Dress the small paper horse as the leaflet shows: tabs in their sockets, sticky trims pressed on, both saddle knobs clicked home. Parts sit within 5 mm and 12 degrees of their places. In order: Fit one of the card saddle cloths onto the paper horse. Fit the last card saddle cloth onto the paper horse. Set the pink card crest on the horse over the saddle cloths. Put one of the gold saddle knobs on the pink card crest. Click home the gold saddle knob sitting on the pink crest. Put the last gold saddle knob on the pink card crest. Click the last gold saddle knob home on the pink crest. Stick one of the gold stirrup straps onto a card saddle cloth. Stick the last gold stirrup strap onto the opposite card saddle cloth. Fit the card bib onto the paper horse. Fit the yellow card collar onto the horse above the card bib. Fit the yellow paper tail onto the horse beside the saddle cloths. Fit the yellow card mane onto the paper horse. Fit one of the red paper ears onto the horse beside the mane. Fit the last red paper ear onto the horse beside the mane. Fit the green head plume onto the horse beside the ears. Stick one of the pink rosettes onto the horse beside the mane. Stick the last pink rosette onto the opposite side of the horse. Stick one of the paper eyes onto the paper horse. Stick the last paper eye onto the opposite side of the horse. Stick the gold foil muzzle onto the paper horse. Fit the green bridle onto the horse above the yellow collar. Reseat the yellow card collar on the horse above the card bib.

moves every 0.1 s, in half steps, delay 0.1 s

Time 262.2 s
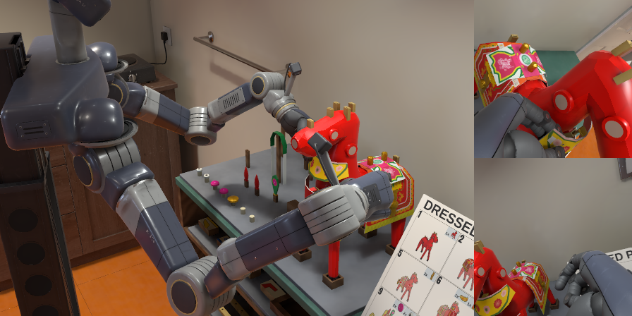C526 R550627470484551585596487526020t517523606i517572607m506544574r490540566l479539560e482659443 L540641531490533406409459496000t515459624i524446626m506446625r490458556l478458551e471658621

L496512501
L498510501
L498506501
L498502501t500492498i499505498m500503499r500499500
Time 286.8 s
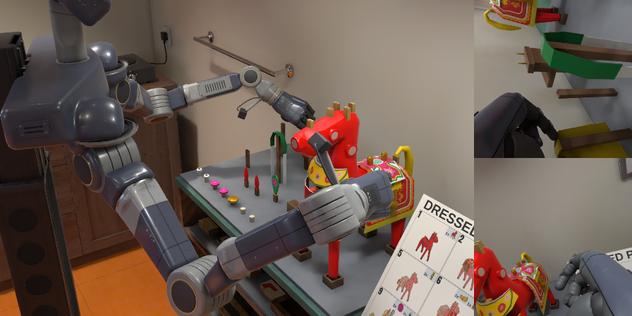C526 R550627470484551585596487526020t517523606i517572607m506544574r490540566l479539560e482659443 L550676648558575532449502586012t515472624i515435625m506456574r490460566l478461560e435654654

hold
Lt500495500i500503500
Lt500494500i500504500
Li500504500
Lt500495500i500505500
Lt500496500i500504500
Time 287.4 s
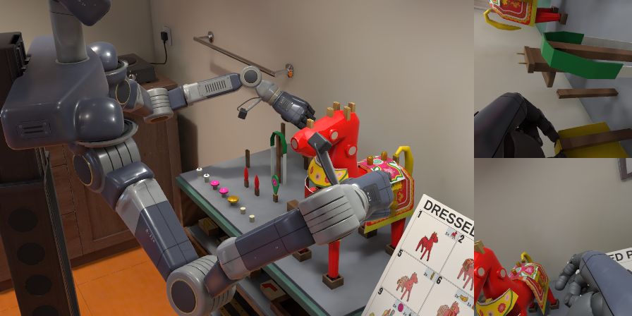C526 R550627470484551585596487526020t517523606i517572607m506544574r490540566l479539560e482659443 L550676648558575532449502586005t515467624i516438625m506456574r490460566l478461560e435654654

Lt501500500i500505500
Lt500497499i500502499
Lt501496499i501503499m500500498r500499498l500500498
L498498499t500493499i500504499m500500497r500500497
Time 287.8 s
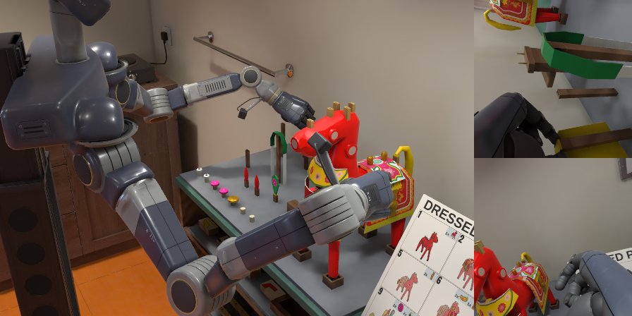C526 R550627470484551585596487526020t517523606i517572607m506544574r490540566l479539560e482659443 L550676648558575532449502586003t515466625i516441626m506456574r490460566l478461560e435654654

L498488499i501504499l501500497
L498474499t500495499m500500497r500500498l501499498
L505460497501500498500r500499498e510476509
L514450494503500497500e520468510
